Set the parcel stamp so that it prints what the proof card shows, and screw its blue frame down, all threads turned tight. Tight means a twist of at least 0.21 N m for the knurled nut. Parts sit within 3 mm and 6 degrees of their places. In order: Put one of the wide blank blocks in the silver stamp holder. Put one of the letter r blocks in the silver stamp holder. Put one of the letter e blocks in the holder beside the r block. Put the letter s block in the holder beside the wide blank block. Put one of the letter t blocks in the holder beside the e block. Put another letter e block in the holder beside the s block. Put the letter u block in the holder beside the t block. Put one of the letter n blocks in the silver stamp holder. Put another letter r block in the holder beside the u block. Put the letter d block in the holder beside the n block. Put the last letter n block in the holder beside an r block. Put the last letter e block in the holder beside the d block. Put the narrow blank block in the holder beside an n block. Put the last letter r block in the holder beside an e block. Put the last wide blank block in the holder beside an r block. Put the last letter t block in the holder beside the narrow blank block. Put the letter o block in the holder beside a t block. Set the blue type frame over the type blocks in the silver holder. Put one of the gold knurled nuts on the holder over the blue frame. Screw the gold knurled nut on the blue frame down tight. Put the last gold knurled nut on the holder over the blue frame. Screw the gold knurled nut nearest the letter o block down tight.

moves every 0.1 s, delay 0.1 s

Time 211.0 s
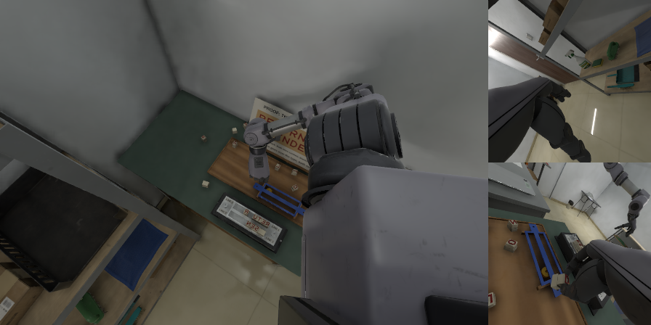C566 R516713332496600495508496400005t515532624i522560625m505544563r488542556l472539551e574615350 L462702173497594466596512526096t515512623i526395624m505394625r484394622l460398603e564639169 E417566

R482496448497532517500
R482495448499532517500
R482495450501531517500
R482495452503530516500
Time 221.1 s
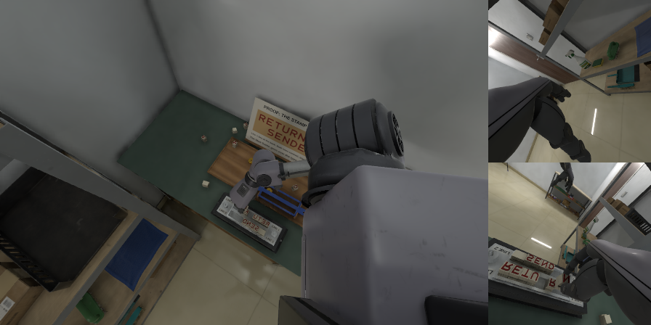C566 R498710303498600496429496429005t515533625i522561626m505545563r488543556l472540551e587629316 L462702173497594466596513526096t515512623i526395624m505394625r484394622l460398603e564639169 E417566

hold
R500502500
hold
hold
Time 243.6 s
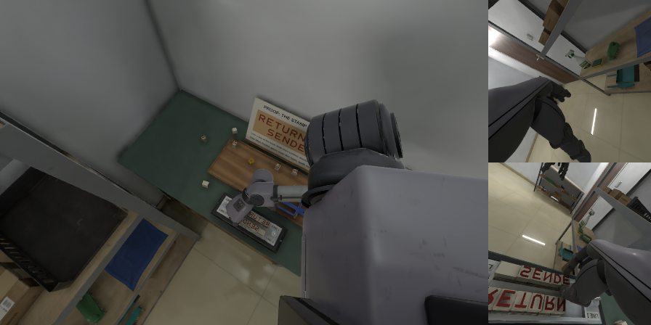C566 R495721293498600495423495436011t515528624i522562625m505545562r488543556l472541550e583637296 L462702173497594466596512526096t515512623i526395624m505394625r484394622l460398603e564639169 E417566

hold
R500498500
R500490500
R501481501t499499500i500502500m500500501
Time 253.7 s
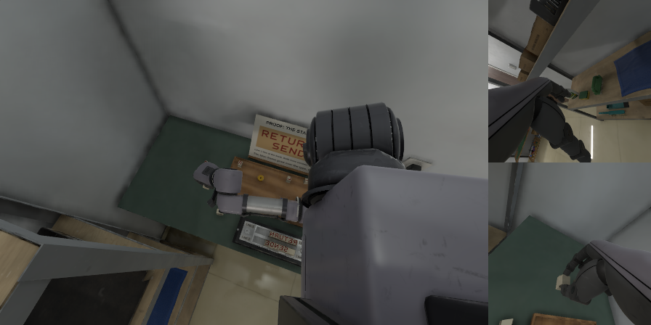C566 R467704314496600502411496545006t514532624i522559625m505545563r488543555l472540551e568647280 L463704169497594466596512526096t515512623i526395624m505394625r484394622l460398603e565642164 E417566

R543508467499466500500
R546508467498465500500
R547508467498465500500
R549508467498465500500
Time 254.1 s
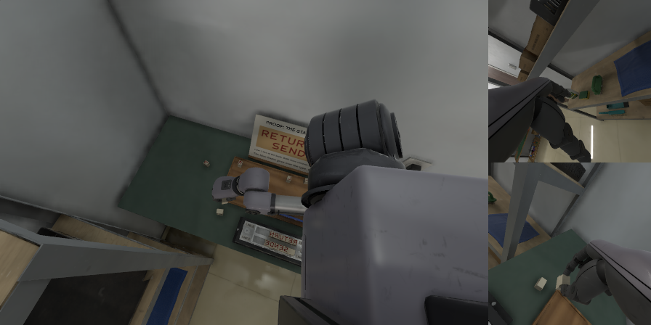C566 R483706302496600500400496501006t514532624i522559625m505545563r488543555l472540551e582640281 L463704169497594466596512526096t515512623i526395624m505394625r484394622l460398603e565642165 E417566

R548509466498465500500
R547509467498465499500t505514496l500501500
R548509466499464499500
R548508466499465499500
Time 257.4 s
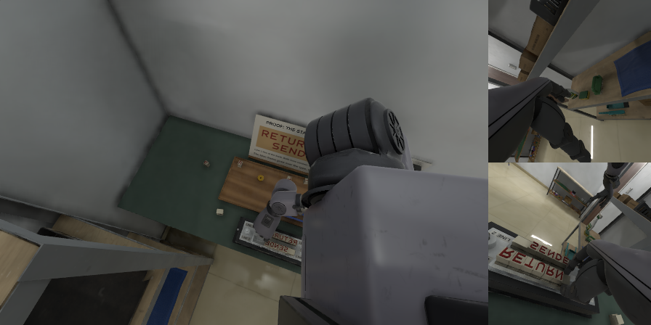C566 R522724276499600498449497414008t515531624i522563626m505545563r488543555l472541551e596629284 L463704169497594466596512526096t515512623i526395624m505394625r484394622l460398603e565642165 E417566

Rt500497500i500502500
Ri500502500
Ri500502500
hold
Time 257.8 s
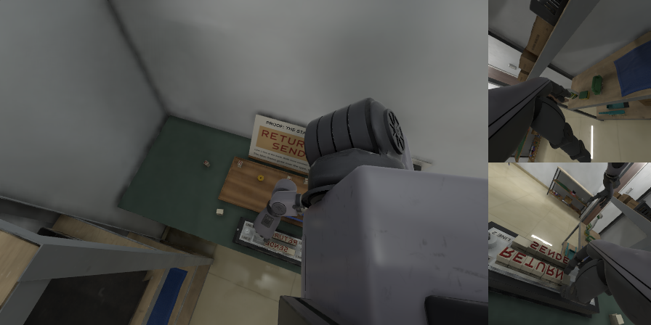C566 R522724276499600498449497414011t515529624i522564625m505545563r488543555l472541551e596629284 L463704169497594466596512526096t515512623i526395624m505394625r484394622l460398603e565642164 E417566

R499496500t500497500i500505500m500499502r500499502l500499502
R498488501t500497500i500506501m500499506r500498506l501498505
R493486508500501500500i500503500m500498507r500498507l501497505
R483490520500502500500m500499507r500498507l500498506
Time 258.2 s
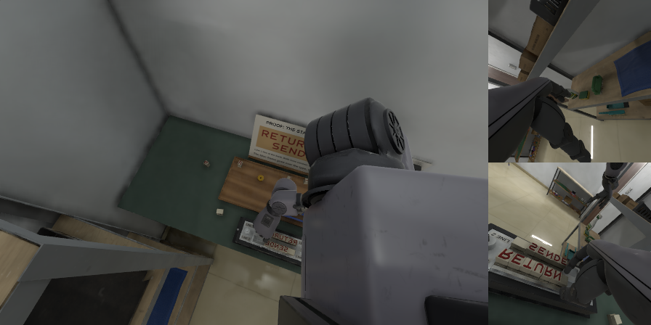C566 R522720277499600498449497414016t514526624i522569626m505544566r488541559l473539554e597628286 L463704169497594466596512526096t515512623i526395624m505394625r484394622l460398603e565642164 E417566

R472495531500503500500i500499500m500500506r500499505
R465499540499505500500l500500503
R461500546499506500500r500500502
R460500548500505500500m500500501
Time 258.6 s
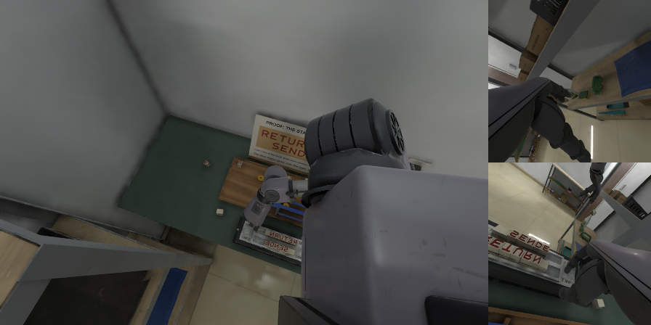C566 R510719291499600497444497417016t514525624i522569626m505544573r489540565l473538559e589633306 L463704169497594466596512526096t515512623i526395624m505394625r484394622l460398603e565642164 E417566

R461500547500505500500m500500501
R461501546500506500500
R460500547500506501500
R461500546500505501500
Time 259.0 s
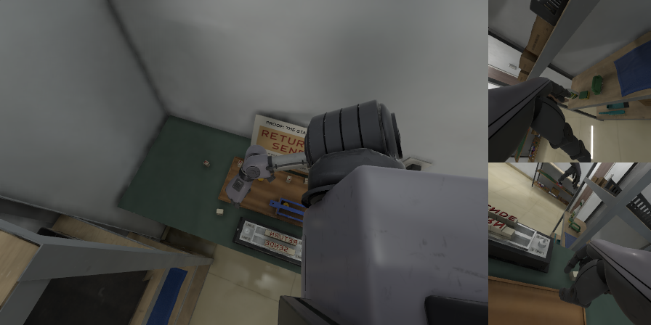C566 R494719309499600497438497421016t514525624i522568626m505544574r489540566l473538559e578634321 L463704169497594466596512526096t515512623i526395624m505394625r484394622l460398603e565642164 E417566

R461500547500505500500
R461501547500505500500
R461501546500505501500
R462500545500505500500
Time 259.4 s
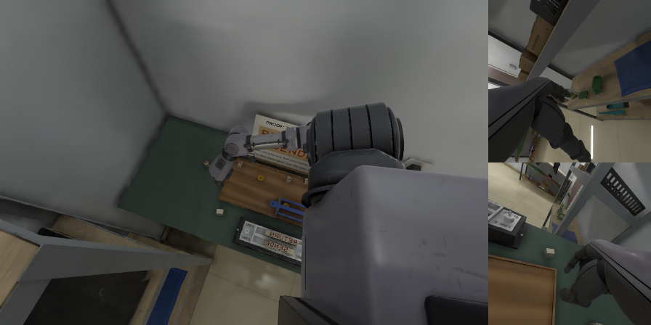C566 R475719332498600496432496427016t514525624i522568626m505544574r489540566l473538559e557635335 L463704169497594466596513526096t515512623i526395624m505394625r484394622l460398603e565642164 E417566

R462500546500505500500
R464501543500505500500
R471507535501504500500
R481516522501503500500
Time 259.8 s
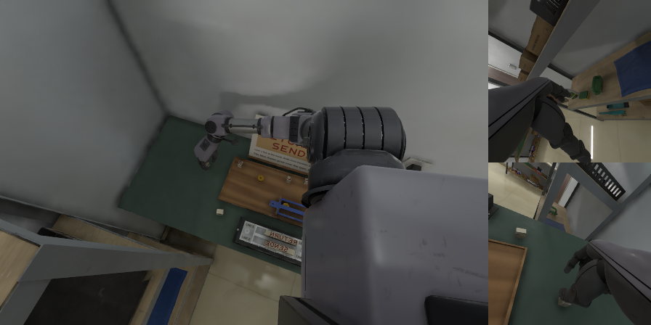C566 R461719349498600495427495432016t514525624i522568626m505544574r489540566l473538559e542636338 L463704169497594466596513526096t515512623i526395624m505394625r484394622l460398603e565642164 E417566

R491520511
R497517503
R500511501
hold
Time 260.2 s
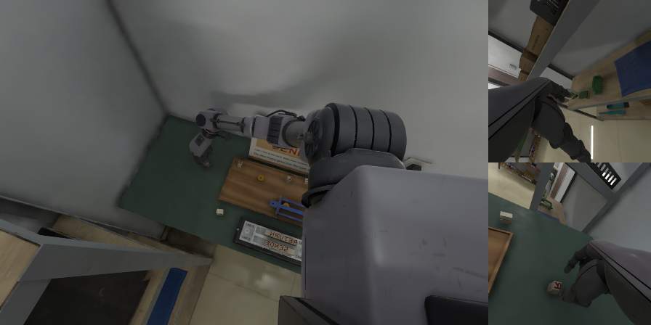C566 R455726355498600495425495434016t514525624i522568626m505544574r489540566l473538559e528637336 L463704169497594466596513526096t515512623i526395624m505394625r484394622l460398603e565642165 E417566

hold
hold
hold
hold
R500505500
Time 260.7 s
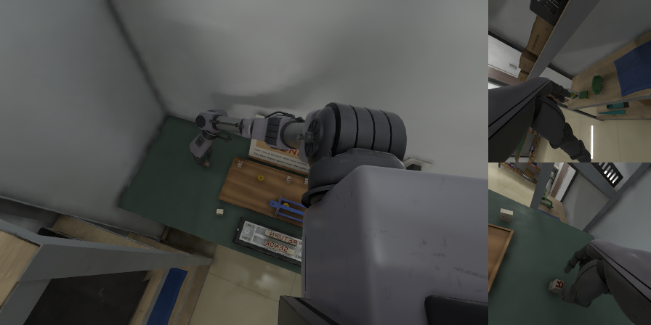C566 R455727355498600496425496434016t514525624i522568626m505544574r489540566l473538559e528638335 L463704169497594466596512526096t515512623i526395624m505394625r484394622l460398603e565642164 E417566

R499511500500500501500
R499513499
R499512499t501502500i500498500
R500510500t501505500i500495500
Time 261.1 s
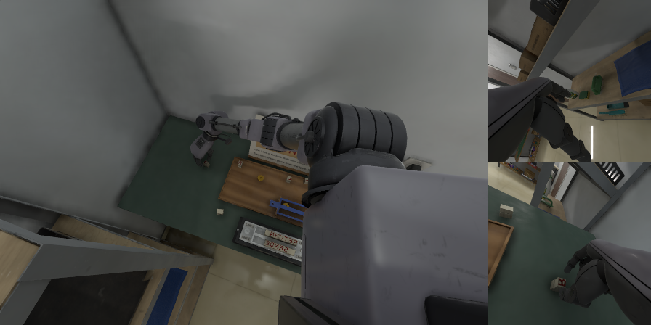C566 R455732355497600496425495434016t514525624i522568626m505544574r489540566l473538559e522638334 L463704169497594466596513526096t515512623i526395624m505394625r484394622l460398603e565642164 E417566

R500509500
Rt500504500i500495500
Rt500504500i500495500
R500500500t500504500i500495500
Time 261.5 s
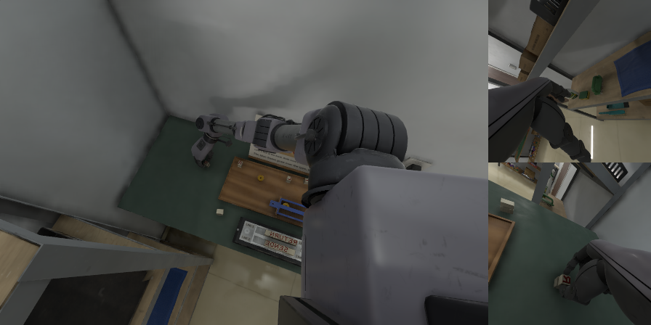C566 R455735355497600496425495434009t515530624i522564626m505544574r489540566l473538559e519638333 L463704169497594466596513526096t515512623i526395624m505394625r484394622l460398603e565642164 E417566

Rt500504500i500495500
Rt500503499i500496499
Rt501508497i500491496m500500498r500500498l500500498
Rt502514495i499486494m500500497r500500497
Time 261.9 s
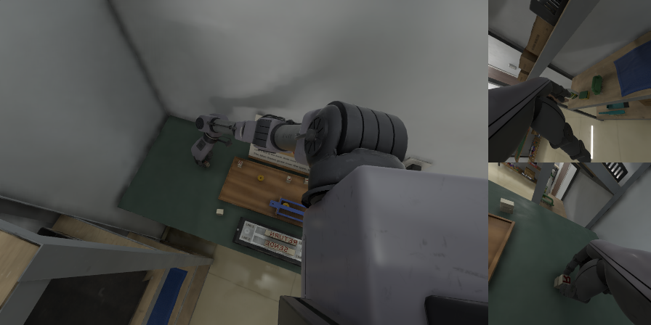C566 R455735355497600496425495434006t515531625i522560626m505544574r489540566l473538559e519638333 L463704169497594466596512526096t515512623i526395624m505394625r484394622l460398603e565642164 E417566

Rl500500497
R499495500500501500500t502514496m500500497r500500497
R500488500m500500497r500500497l500500498
R503481500500501500500m500500497l500500498
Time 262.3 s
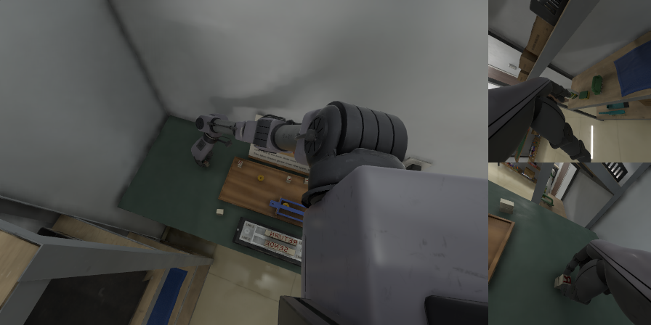C566 R455734355497600496425495434004t514533624i522559625m505544571r489540563l473538556e520638333 L463704169497594466596512526096t515512623i526395624m505394625r484394622l460398603e565642164 E417566

R505476498500503500500m500500497r500500497l500500498
R512477494500509500500
R522480487500516500500m500500497r500501497l500501498
R533487480500524500500
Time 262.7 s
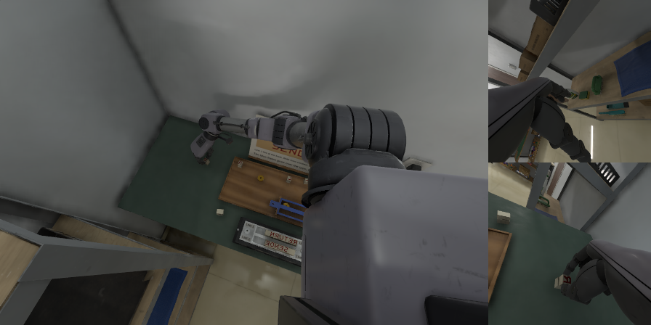C566 R457725354497600497421496439004t514533624i522559625m505544567r489540559l473538554e536638336 L463704169497594466596512526096t515512623i526395624m505394625r484394622l460398603e565642164 E417566

R541494474500530500500t504514496m500500497r500501498l500501498
R544499471499533501500
R544500471499534501500
R542500473500533501500m500501498r500501499l500501499
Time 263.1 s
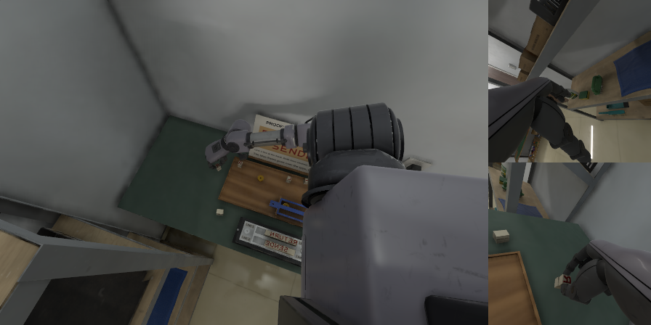C566 R473721344497600498403497476004t514533624i522559625m505544564r488541557l473539552e566634332 L463704169497594466596512526096t515512623i526395624m505394625r484394622l460398603e565642164 E417566

R541501474500531501500
R542502472500530501500
R544503467501530500500
R546506460501529500500
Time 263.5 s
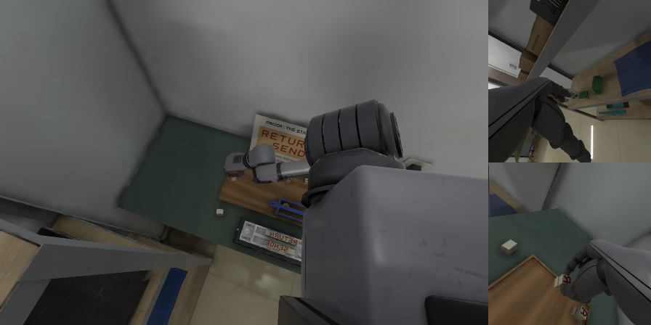C566 R494721331495600500404496528005t515533624i522559625m505545562r488542556l472540551e589633304 L463704169497594466596512526096t515512623i526395624m505394625r484394622l460398603e565642165 E417566

R543510458500522500500
R538514459500517500500
R527520470500511500500
R515524483499505500500
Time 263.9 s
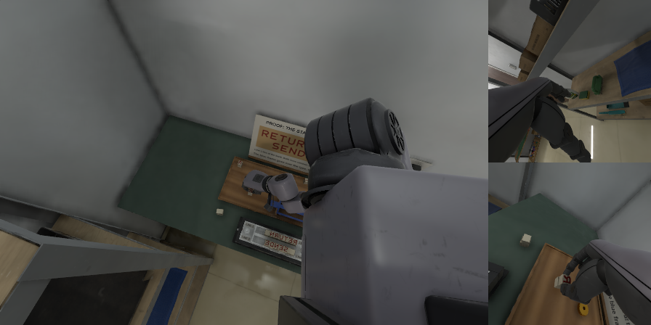C566 R511725314496600502417495556005t515533624i522559625m505545562r488542556l472540551e596630286 L463704169497594466596512526096t515512623i526395624m505394625r484394622l460398603e565642165 E417566

R505521494499502500500
R501516499
hold
R501503501
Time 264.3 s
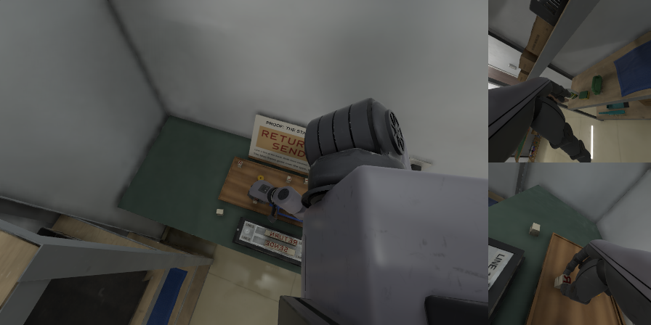C566 R513732311496600502419495559005t515533624i522559625m505545562r488542556l472540551e594632287 L463704169497594466596512526096t515512623i526395624m505394625r484394622l460398603e565642164 E417566

hold
hold
hold
Rt501507498i499493498
Rt500499500i500499500
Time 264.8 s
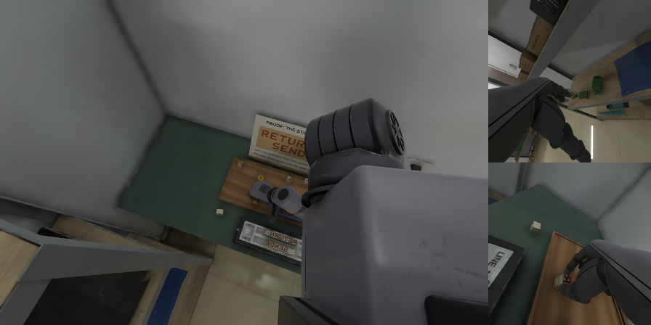C566 R513733312496600501419496558005t515532624i522560625m505545562r488542556l472540551e593632287 L463704169497594466596512526096t515512623i526395624m505394625r484394622l460398603e565642164 E417566

Ri500501500
hold
Rt501500500i500501500
Rt500499500i500501500
Rt500495500i500505500m500500501
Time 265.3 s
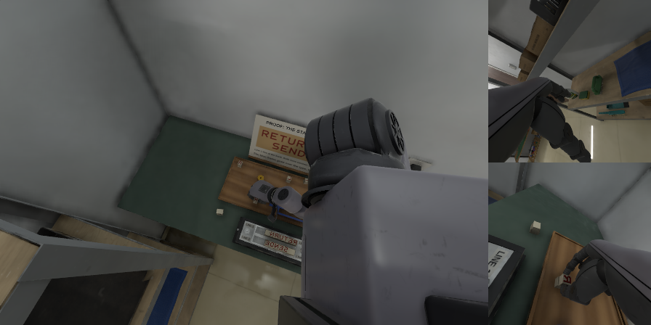C566 R513733312496600501419496558008t515531624i522562626m505545562r488542556l472540551e593632287 L463704169497594466596512526096t515512623i526395624m505394625r484394622l460398603e565642164 E417566

Rt500494500i500506500m500499505r500499505l500499504
Rt500496500i500504500m500498507r500498506
Rm500498508r500498508l500499505
R500495500t500499500i500501500m500500506l500499505
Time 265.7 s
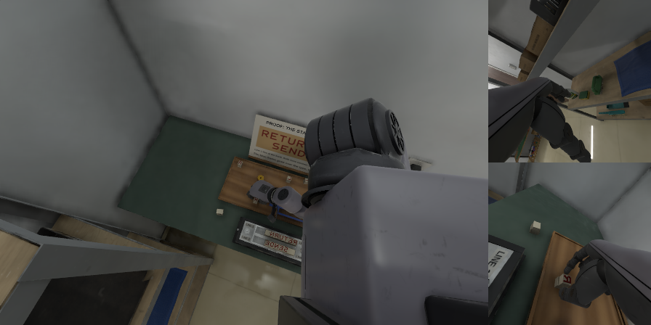C566 R513733312496600501419496558014t515526624i522567626m505543569r489540562l473539555e593632287 L463704169497594466596512526096t515512623i526395624m505394625r484394622l460398603e565642164 E417566

R500486500m500501505r500500504
R501477501500497500500
R501471504500493500500
R502473509500487500500l500500501
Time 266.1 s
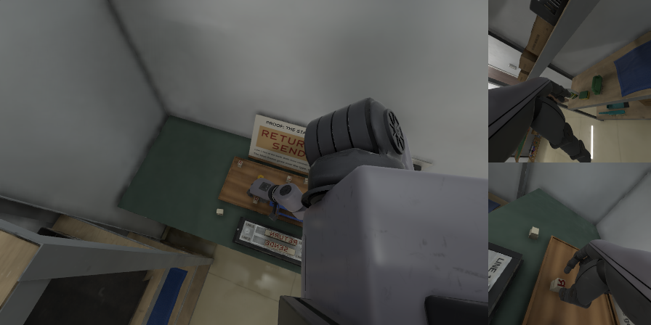C566 R513724312496600501416496554016t514525624i522568626m505544574r489540566l473538559e598628286 L463704169497594466596512526096t515512623i526395624m505394625r484394622l460398603e565642164 E417566

R503482513500481500500
R504491516501478500500
R504497515501478500500
R504499514500478500500
